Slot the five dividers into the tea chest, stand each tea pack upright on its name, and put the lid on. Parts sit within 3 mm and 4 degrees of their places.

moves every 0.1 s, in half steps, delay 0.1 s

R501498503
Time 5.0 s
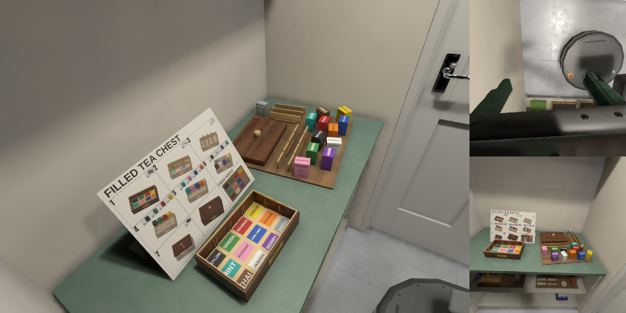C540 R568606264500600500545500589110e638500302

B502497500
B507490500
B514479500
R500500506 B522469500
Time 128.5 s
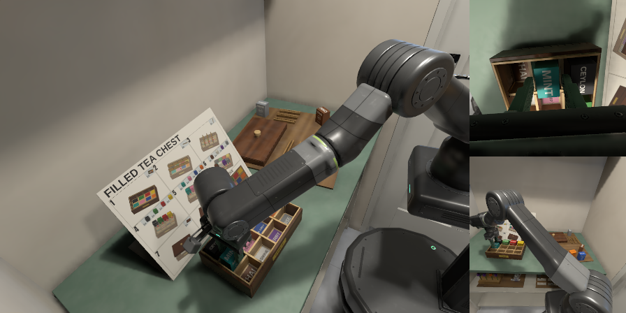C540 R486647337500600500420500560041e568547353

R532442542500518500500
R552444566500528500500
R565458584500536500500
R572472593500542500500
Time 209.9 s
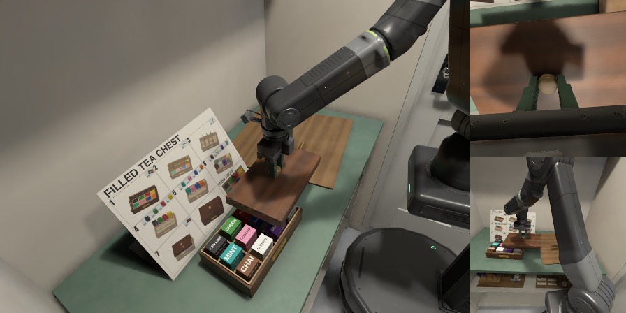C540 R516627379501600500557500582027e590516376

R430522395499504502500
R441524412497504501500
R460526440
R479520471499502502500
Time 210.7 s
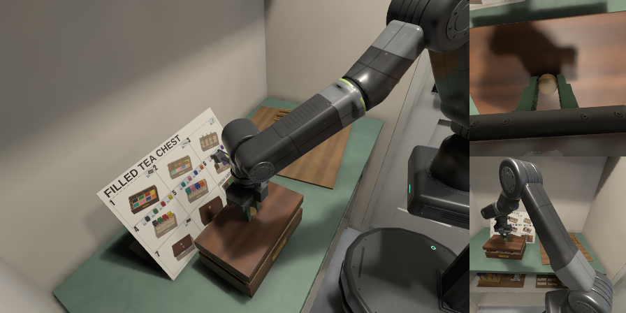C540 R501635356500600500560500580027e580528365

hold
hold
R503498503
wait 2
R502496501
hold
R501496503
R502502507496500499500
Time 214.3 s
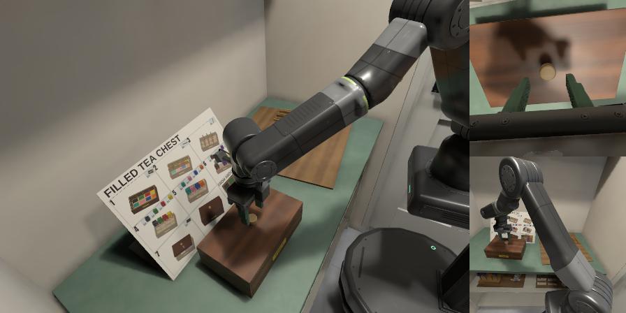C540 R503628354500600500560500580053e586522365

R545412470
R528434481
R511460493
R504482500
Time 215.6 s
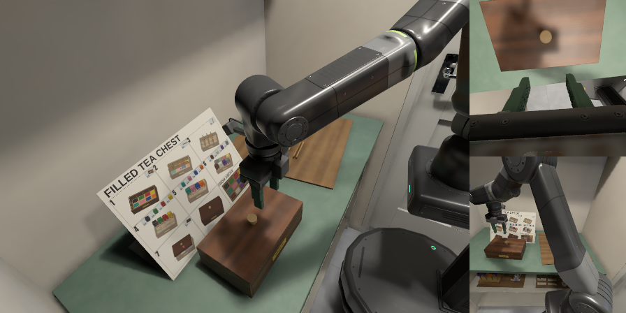C540 R511610349501600500560500580053e595515365

done
